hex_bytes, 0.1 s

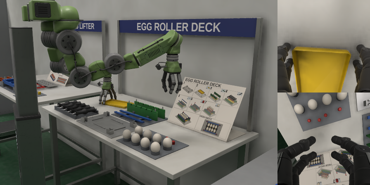R 167 323 1432, 0 100 0, -43 0 90, 30, tips 18 -23 146, 18 23 147, -18 23 147, -18 -23 147. L -234 566 2142, 0 100 0, 51 0 86, 126, tips 18 74 147, 18 -74 147, -18 -74 147, -18 74 147. Base. Camera 1434, 0 23 97, 100 0 0

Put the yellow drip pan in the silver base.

800800800800800800C0F800800800800800800800800800800800800800802780800800800000800800800800800800800800800800800800800800800
